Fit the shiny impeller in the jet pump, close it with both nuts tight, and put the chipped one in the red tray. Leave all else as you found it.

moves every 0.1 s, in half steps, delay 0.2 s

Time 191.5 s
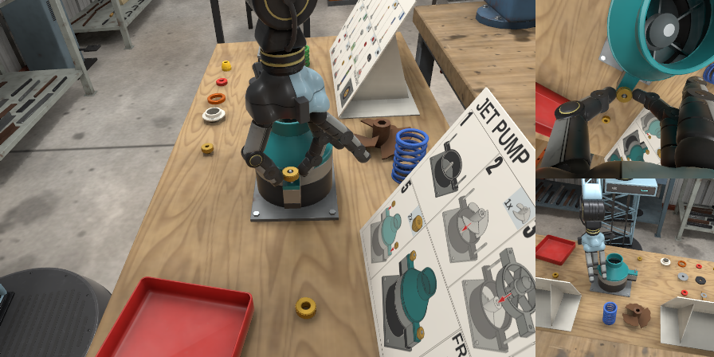C539 R506605386500600500590500543026t500474675i530609670m500523677r470618663e404483366

R500500500500576500500t500514496i500493506m500480493r500491507e504490525
R500500500500592500500i500491507r500492507
R500500500500594500500t500514496i500492506m500482493r500492506
R500500500500594500500i500492506r500492505
R500498500500594500500t500513496i500492505r500492505e504488534
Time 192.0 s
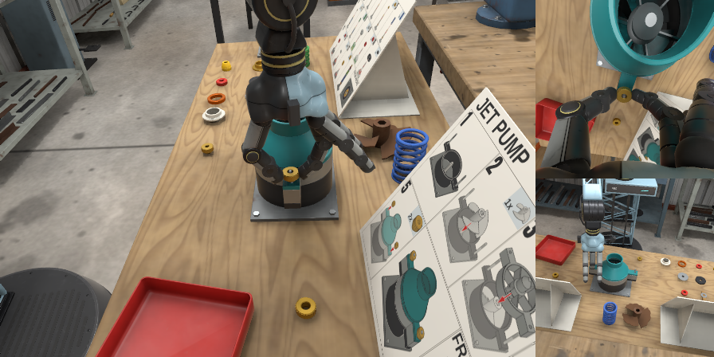C539 R506605386500600500600500507021t500476675i530617664m500520677r470616664e405482370

R500500500500596500500t500512496i500493504m500483494r500492505
R500500500500596500500t500511496i500497502m500484494r500492505
R499498501499588501500t500508497i500499501m500489496r500495503
R500500503499554501500t500502499i500501499m500496499r500502499
R501500501500510500500t500499500i500501499m500499500r500505496
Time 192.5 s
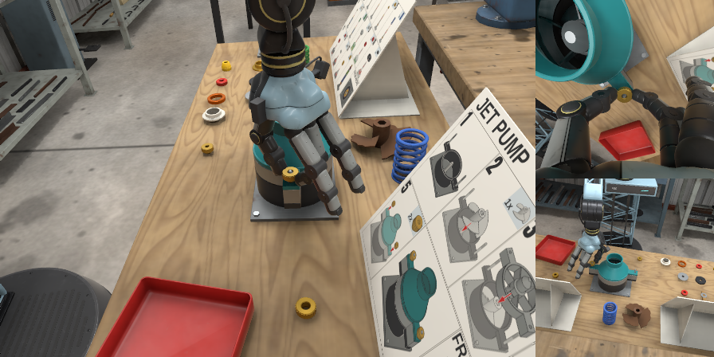C539 R506605385500600500568500426021t500476675i530606671m500520677r470605672e406478380

R500500500501460499500m500499500e496504477
R500500500500422500500t500499500m500500499r500503498
R500500500500404500500t500499500m500500499
R499500501500402500500t500499500m500500499e494512456
R499500499500404500500t500499500
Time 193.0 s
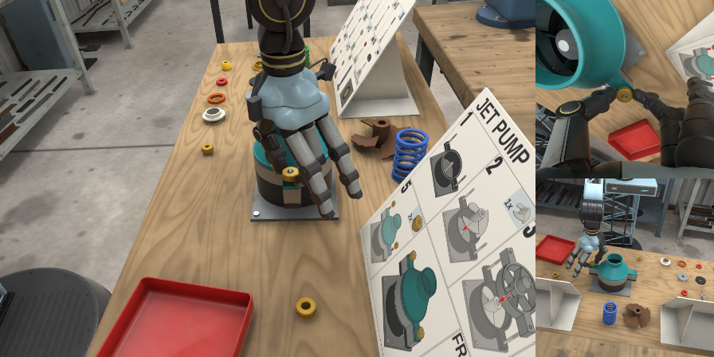C539 R506605386500600500571500430024t500475675i530607670m500522678r470607669e406478379

R499500499500406500500
R500500503501408501500
R500498500501408501500
R501500499501416499500t500501500i500517487m500501501r500517487e496518463
R500502500501448499500t500500501m500502501
